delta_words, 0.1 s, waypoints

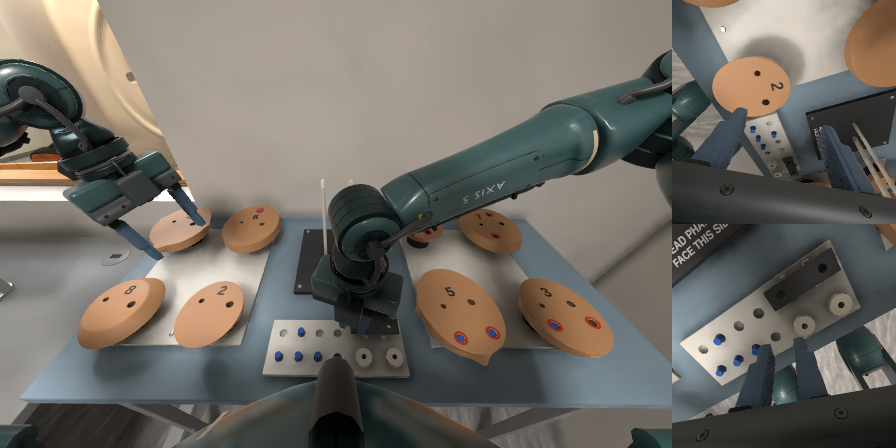R 28 353 173, 1 100 0, 94 -1 -34, 20. L -263 253 272, 25 97 0, 49 -13 86, 70. Base. Head 0 40. Camera 459, 0 64 76, 100 0 0

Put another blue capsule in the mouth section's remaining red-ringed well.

R left 44 down 10 near 14 tipleft 1 L right 0 cw 1 B501500500 E498498
